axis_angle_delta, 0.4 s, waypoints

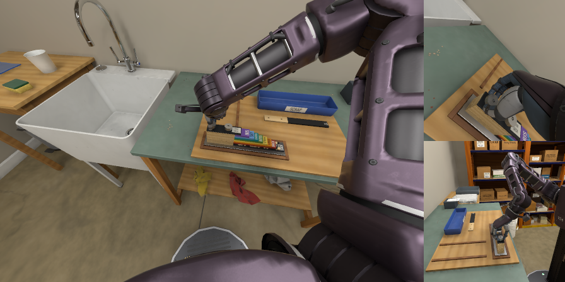R 467 -75 958, -1 0 -100, 96 -29 -1, 19, tips 15 24 104, 20 55 105, 5 56 104, -8 34 53, -18 33 48. Base. Camera 125 -14 1304, 61 -11 -78, -18 -98 0

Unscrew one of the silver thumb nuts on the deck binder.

position: 0.1 -0.2 0.1; rotation: 0.01 0.00 1.00 49.7; gripper: 0.4; thumb: -0.2 1.3 -0.4; index: -0.1 -0.6 -0.2; middle: 0.0 -0.7 -0.2; ring: 0.0 0.0 -0.3; little: 0.0 0.0 -0.3
base: 0.0 0.0 0.0
